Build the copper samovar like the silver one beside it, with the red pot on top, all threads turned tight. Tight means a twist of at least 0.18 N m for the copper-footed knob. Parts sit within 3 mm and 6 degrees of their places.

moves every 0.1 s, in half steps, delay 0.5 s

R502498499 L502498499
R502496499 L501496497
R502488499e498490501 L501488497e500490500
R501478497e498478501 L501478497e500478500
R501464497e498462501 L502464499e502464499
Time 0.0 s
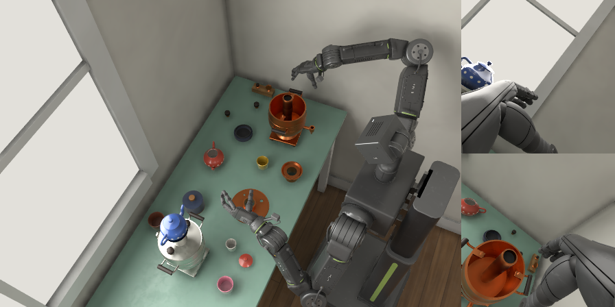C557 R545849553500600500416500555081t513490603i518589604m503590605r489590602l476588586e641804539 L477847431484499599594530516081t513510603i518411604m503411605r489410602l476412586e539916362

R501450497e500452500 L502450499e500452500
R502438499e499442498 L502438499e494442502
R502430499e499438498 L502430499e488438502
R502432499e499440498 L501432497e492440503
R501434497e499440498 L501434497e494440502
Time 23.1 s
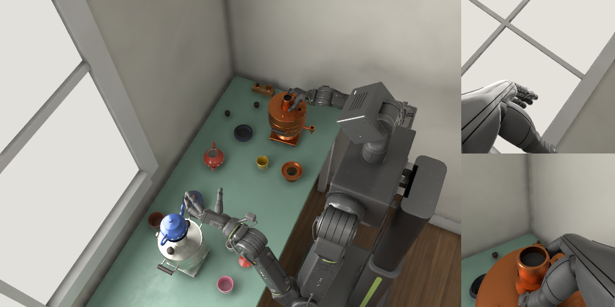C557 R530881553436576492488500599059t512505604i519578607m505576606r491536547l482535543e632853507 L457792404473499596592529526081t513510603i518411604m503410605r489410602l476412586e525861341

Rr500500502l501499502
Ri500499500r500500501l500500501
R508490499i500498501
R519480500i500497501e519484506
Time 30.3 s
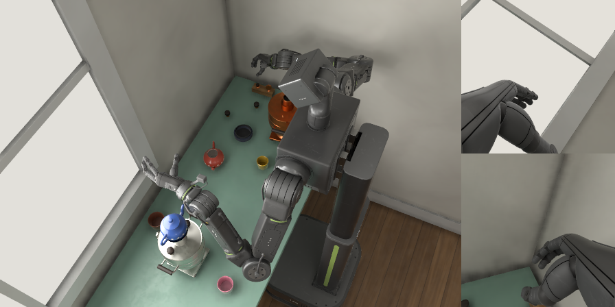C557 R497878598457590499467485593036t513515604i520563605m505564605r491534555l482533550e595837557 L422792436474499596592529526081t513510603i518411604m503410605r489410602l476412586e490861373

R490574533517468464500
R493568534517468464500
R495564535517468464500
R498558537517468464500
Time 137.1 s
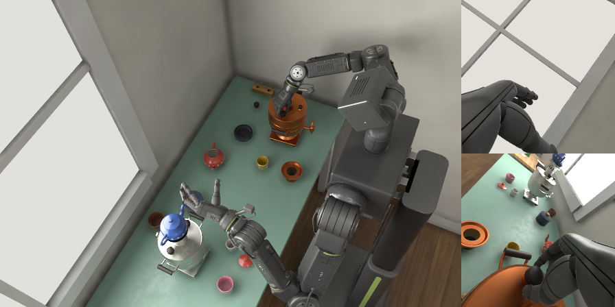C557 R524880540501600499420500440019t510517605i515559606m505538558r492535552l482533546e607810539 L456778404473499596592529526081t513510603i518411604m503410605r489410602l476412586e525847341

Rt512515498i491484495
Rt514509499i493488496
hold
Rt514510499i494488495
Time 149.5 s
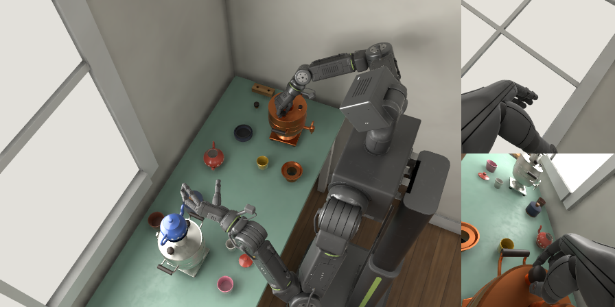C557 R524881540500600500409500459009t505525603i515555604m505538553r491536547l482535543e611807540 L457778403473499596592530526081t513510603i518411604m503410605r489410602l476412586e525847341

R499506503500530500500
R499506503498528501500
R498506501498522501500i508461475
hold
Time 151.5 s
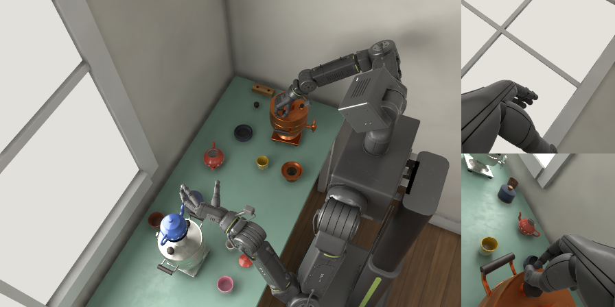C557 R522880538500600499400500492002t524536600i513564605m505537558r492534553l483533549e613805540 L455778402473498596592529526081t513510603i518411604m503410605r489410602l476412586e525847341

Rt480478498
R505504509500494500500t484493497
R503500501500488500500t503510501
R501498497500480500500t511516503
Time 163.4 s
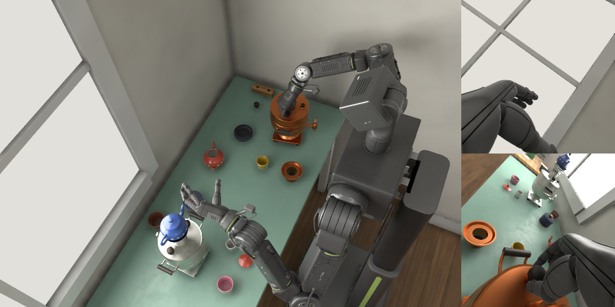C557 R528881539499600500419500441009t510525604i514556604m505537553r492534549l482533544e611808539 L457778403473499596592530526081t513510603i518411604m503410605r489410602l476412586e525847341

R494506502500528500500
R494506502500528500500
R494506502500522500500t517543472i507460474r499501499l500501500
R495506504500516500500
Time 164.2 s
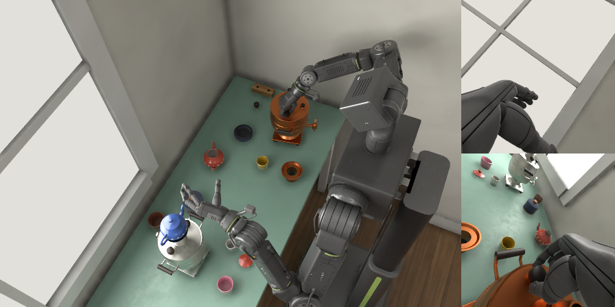C557 R528881539500600500406500465009t505525603i516555604m505538552r492535547l482535543e615805540 L457778403473498596592530526081t513510603i518411604m503410605r489410602l476412586e525847341

R496502506t514537481i504466482
R501498510t490492505i500499500
R506492506t485467516i498524510m500500501r500500501
R507488508t485466514i497526510m500500502l500500501
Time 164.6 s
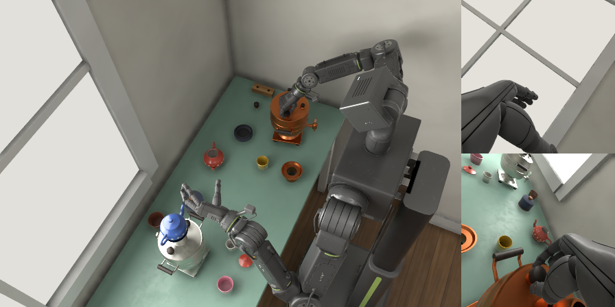C557 R528881539500600500405500469009t505525603i515554604m505538552r491536547l482535543e615805540 L457778403473498596592530526081t513510603i518411604m503410605r489410602l476412586e525847341

R503492508t484466510i498526507m500499502r500499502l500499502
Rt487475506i498522505m500498503r500499503l500499503
Rt497488502i498515502m500499506r500498505l501498504
Ri497510501r500500504l500499502
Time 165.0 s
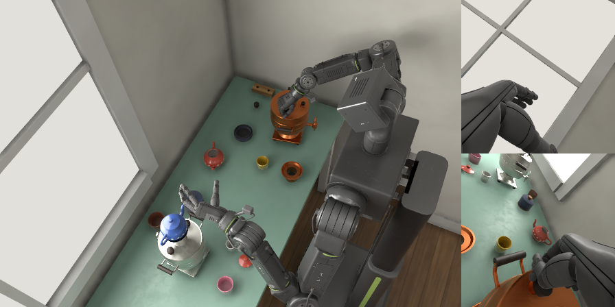C557 R527882538500600500405500470000t525553592i516534596m505538552r491536547l482535543e615805540 L455778403473499596592529526081t513510603i518411604m503410605r489410602l476412586e525847341

Ri498507501m500501505r500500503l500500501
Rt501500500i499499500m500501503r500500502l500500501
Ri500495500
Ri501493500r500500502l501500502
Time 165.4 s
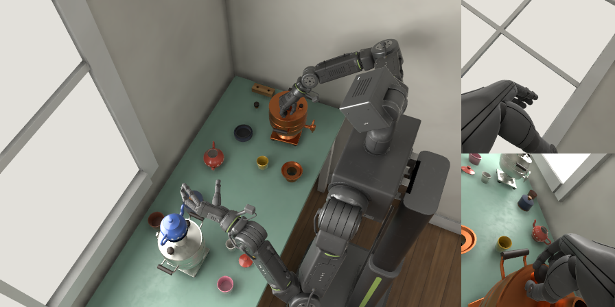C557 R528880539500600500405500470017t510519603i515562605m505536555r491535549l481535545e615804540 L456778403473499596592529526081t513510603i518411604m503410605r489410602l476412586e525847341

Ri500496500m500500501
R501500497i500496500r500500501
Rr500499501l500500501
R503498497i500496499
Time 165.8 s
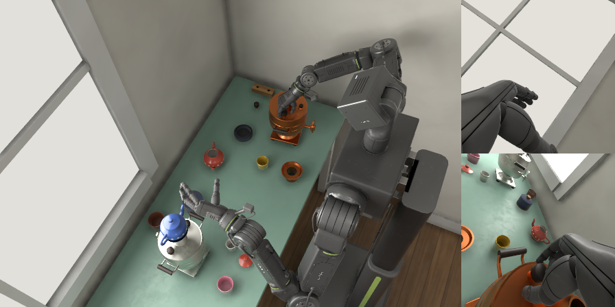C557 R528881540500600500405500470023t512517604i512567606m505537561r491535553l481534547e615804540 L456778404473499596592529526081t513510603i518411604m503410605r489410602l476412586e525847341

Rl500499501
Ri500496499
hold
hold
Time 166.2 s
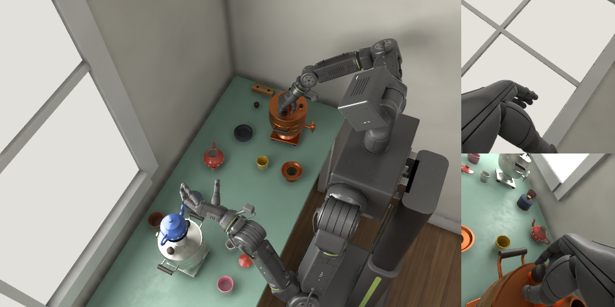C557 R527881539500600500405500470020t512517604i513563606m505537562r491535555l482534549e615804540 L456778404473499596592529526081t513510603i518411604m503410605r489410602l476412586e525847341

Rt500495500i500502500
hold
Ri500503500
Ri500502500
Ri500502500
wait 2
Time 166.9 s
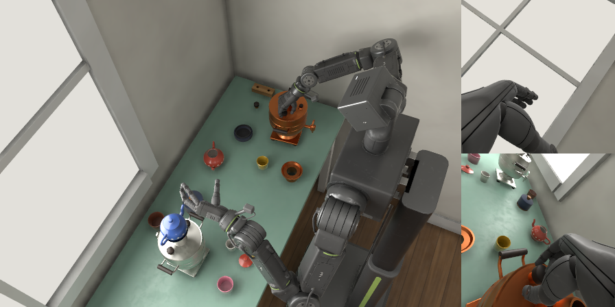C557 R528881539500600500405500470022t512515604i513564605m505537562r491534556l482533550e615804540 L456778403473499596592529526081t513510603i518411604m503410605r489410602l476412586e525847341

hold
R501492497
R501482497
R501466497
R501452497
R502444499
R501448497
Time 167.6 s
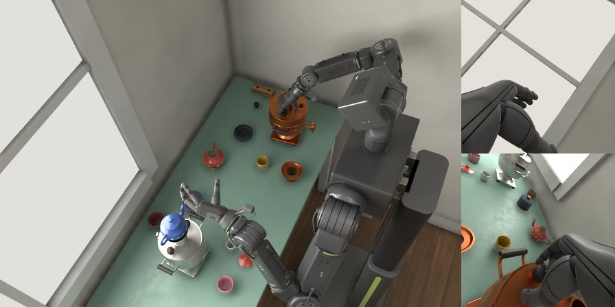C557 R528880539500600500405500470027t512512604i513566605m505537562r491534556l482533550e615804540 L456778404473499596592529526081t513510603i518411604m503410605r489410602l476412586e525847341

R502460499
R501476497
hold
hold
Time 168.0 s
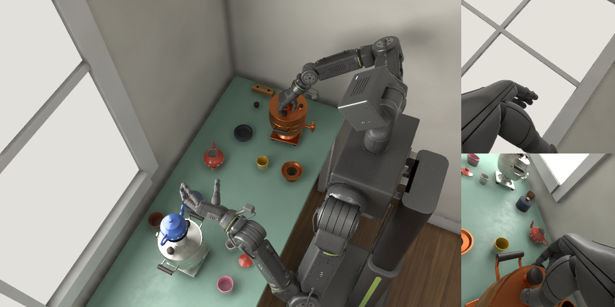C557 R528874539500600500405500470027t512512604i513566605m505537562r491534556l482533550e617801540 L456778404473499596592529526081t513510603i518411604m503410605r489410602l476412586e525847341

hold
hold
hold
hold
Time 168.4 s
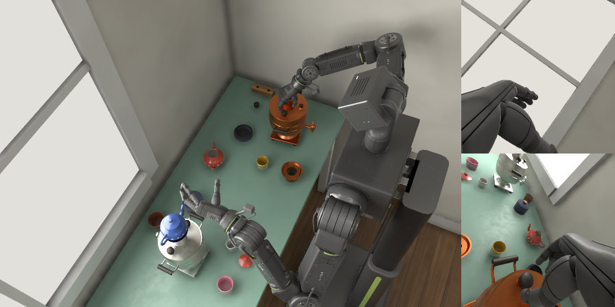C557 R528870539500600500405500470027t512512604i513567605m505537562r491534556l482533550e618798541 L456778404473499596592529526081t513510603i518411604m503410605r489410602l476412586e525847341

R500498500
hold
hold
R502498499
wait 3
R499486484496502499500t500495500i500505500
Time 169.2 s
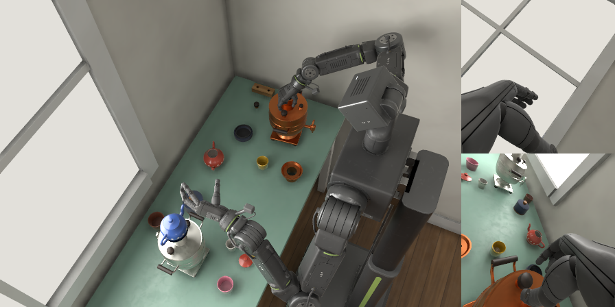C557 R527869539500600500405500470027t512512604i513567605m505537562r491534556l482533550e618799541 L456778404473499596592529526081t513510603i518411604m503410605r489410602l476412586e525847341

R493472468490506497500
R484470448482512496500
R477478432472516493500
R468502418466520493500
R461524410464522493500e461544498
R456546407466520495500
R455558412471516495500
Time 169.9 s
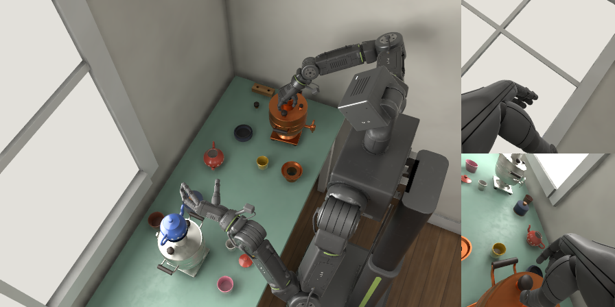C557 R527867537501600497404500472033t512509604i513571605m505537562r491534556l482533550e618798541 L456778404473499596592529526081t513510603i518411604m503410605r489410602l476412586e525847341

R461558424480512496500
R472550442
R483532463
R494516481498502501500
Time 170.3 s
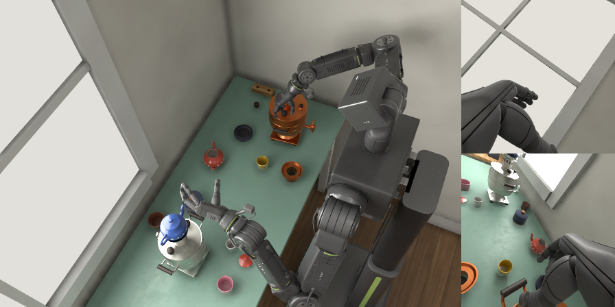C557 R522868524503598480402500482034t512508604i513571605m505537562r491534556l482533550e613804541 L456778403473499596592529526081t513510603i518411604m503410605r489410602l476412586e525847341

R499504492
hold
hold
hold
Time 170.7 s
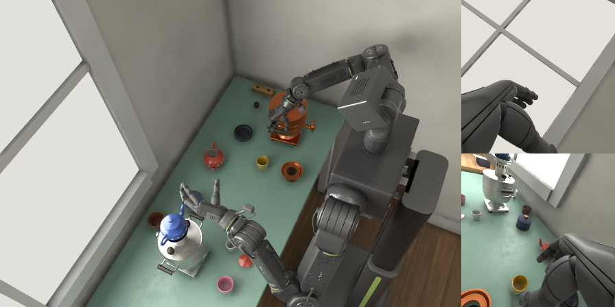C557 R516876513504595469401500488034t512508604i513571605m505537562r491534556l482533550e607812539 L456778404473499596592529526081t513510603i518411604m503410605r489410602l476412586e525847341

B503498503
B511492510
B522483520
B534475530
B543469539
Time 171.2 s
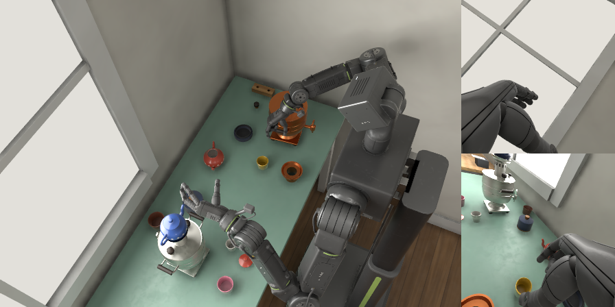C557 R515878511504595468401500489034t512508604i513571605m505537562r491534556l482533550e606813538 L456778403473499596592529526081t513510603i518411604m503410605r489410602l476412586e525847341

B549466544
B551464546
B550465544
B545468540
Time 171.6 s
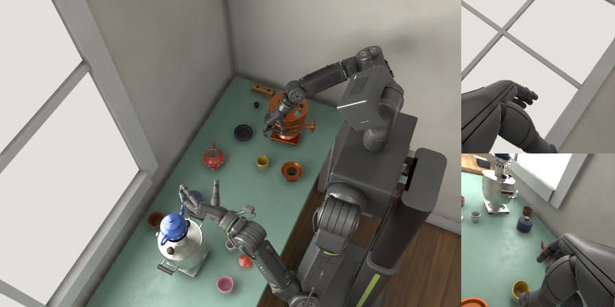C557 R509877513504595469401500485034t512508604i513571605m505537562r491534556l482533550e595813548 L454778403469498595591530530081t513510603i518411604m503410605r489410602l476412586e524847347

B537473534
B527480526
B515489515
hold
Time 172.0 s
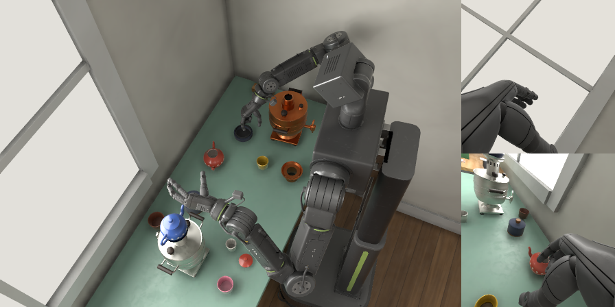C557 R483878526509595469404500472034t512508604i513571605m505537562r491534556l482533550e565813570 L443778411457499590586529541081t513510603i518411604m503410605r489410602l476412586e521847362

hold
hold
hold
hold
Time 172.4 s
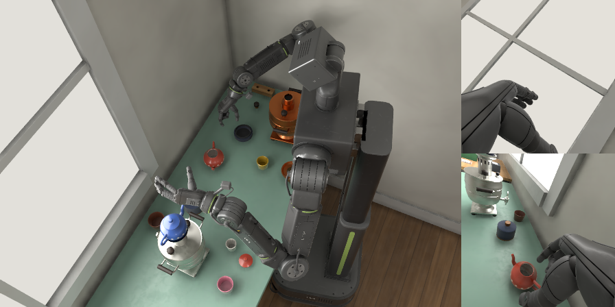C557 R465878532512595470407500464034t512508604i513571605m505537562r491534556l482533550e546813582 L435778413449499586582529549081t513510603i518411604m503410605r489410602l476412586e519847370

hold
hold
hold
hold
